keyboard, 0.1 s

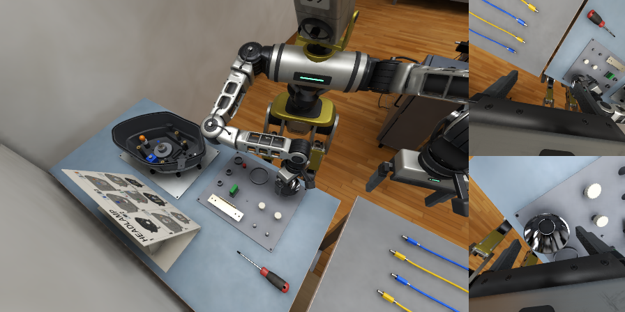R 160 755 386, -1 100 0, -79 0 -61, 110. L 340 470 206, 0 100 0, -95 0 32, 110. Base. Camera 836, -5 82 57, 100 7 0

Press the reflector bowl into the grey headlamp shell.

R> f6
